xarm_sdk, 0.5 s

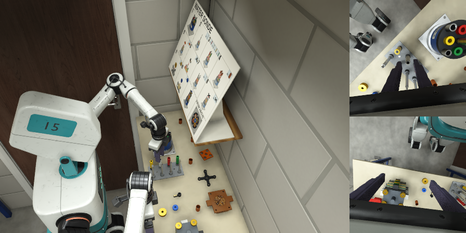R 295 -195 262, 0 0 -100, 0 100 0, 128. L 421 177 106, 0 1 -100, 61 79 0, 34. Base. Camera 280 -642 1254, 18 67 -72, 97 -25 1
right.set_servo_cartesian([295.2, -194.7, 261.9, 180.0, 0.0, -180.0])
right.set_gripper_position(850)
left.set_servo_cartesian([420.9, 176.7, 105.9, 179.8, -0.4, 142.5])
left.set_gripper_position(224)
base.move(0.0, 0.0, 0.0)

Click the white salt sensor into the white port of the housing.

right.set_servo_cartesian([295.0, -194.8, 262.0, 179.9, 0.0, -180.0])
left.set_servo_cartesian([421.8, 176.1, 90.0, 179.8, -0.3, 142.5])
